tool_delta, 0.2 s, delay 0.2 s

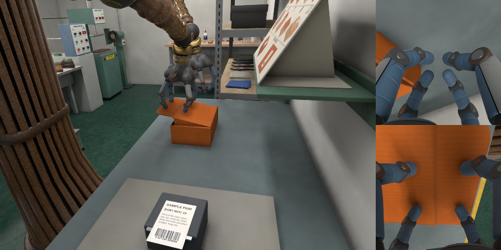R -55 361 963, -12 99 3, -52 -9 85, 99, tips 0 -59 179, 60 0 179, 0 60 179, -60 0 179. L 73 361 1166, 22 97 -6, 3 5 100, 29, tips 0 23 179, 24 0 179, 0 -25 179, -24 0 179. Base. Camera 500, -2 44 90, 100 4 0

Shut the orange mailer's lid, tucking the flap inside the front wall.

R501501513501499500501t500500500i500500500m500500500r500500500 L446483527510509534486t500494500i491500500m500508500r509500500 B500500500
